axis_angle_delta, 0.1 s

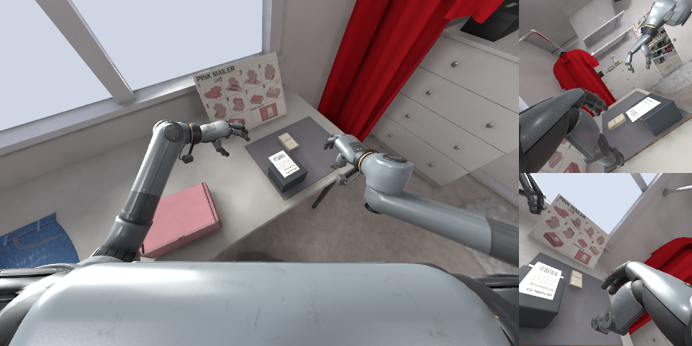R 481 -245 194, 34 5 -94, 93 15 34, 51, tips 16 13 124, 27 81 125, 6 81 125, -16 81 121. L 534 88 187, 15 -45 -88, -44 77 -47, 80, tips 17 1 124, 28 -95 125, 6 -97 124, -13 -40 67. Base. Camera 119 0 668, 52 0 -85, 0 -100 0

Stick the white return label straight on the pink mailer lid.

right position: 0.0 0.0 0.0; thumb: 0.0 0.1 0.0; index: 0.0 0.0 0.0; middle: 0.0 -0.1 0.0; ring: 0.0 0.0 0.0
left position: 0.4 -1.1 -0.3; rotation: -0.77 -0.33 -0.55 4.6; gripper: 7.3; thumb: 0.0 -0.4 0.0; index: 0.0 0.3 0.0; middle: 0.0 0.5 0.1; ring: 0.0 0.1 0.0
base: 0.0 0.0 0.0
